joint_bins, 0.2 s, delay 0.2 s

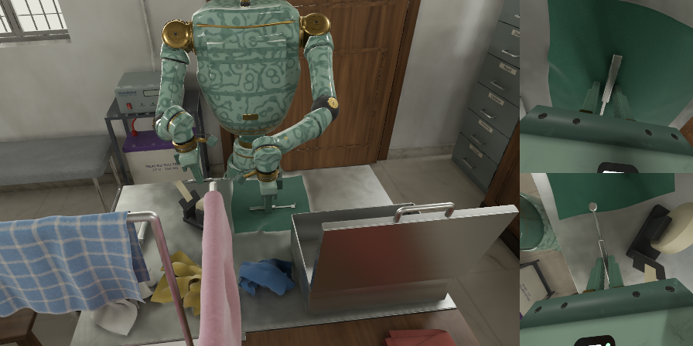R joints 36 13 -20 101 141 163 43, 471 -165 90, 0 18 -98, 100 7 1, 9. L joints 60 6 -63 63 83 -109 -3, 532 48 13, 1 0 -100, -100 -6 -1, 24. Torso joints 337. Base. Camera 1381 25 769, -81 0 -59, 3 100 -3

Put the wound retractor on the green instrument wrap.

128 128 128 128 128 128 128 10 132 131 129 136 137 117 137 56 128 128 128 128
